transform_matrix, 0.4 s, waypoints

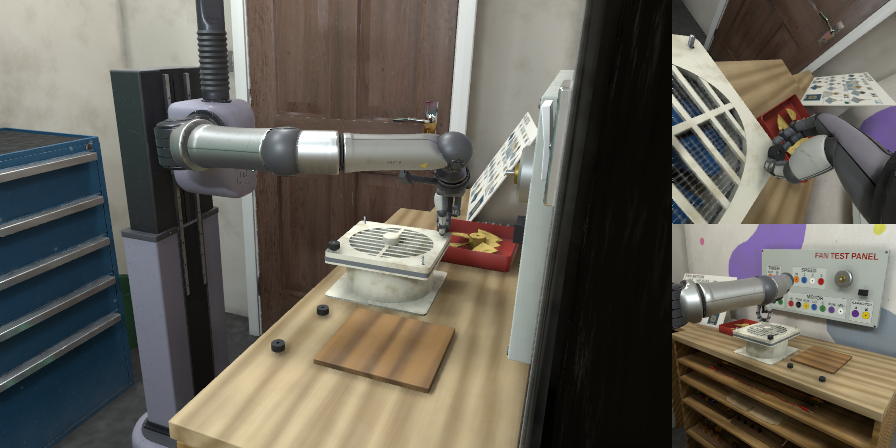R 597 -21 109, 0 0 -100, -12 99 0, 19, tips 12 22 104, 20 54 105, 5 55 105, -9 34 55. Base. Camera 777 -1035 463, -36 87 -33, 92 38 0
matrix: -0.993 -0.122 0.000 0.597 -0.122 0.993 0.004 -0.021 0.000 0.004 -1.000 0.109; gripper: 0.019; thumb: 0.012 0.022 0.104; index: 0.020 0.054 0.105; middle: 0.005 0.055 0.105; ring: -0.009 0.034 0.055
base: 0.000 0.000 0.000

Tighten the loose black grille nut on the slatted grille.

matrix: -0.825 0.565 -0.001 0.597 0.565 0.825 0.000 -0.021 0.001 0.000 -1.000 0.109; gripper: 0.002; thumb: 0.013 0.035 0.101; index: 0.019 0.049 0.103; middle: 0.005 0.049 0.103; ring: -0.009 0.034 0.053
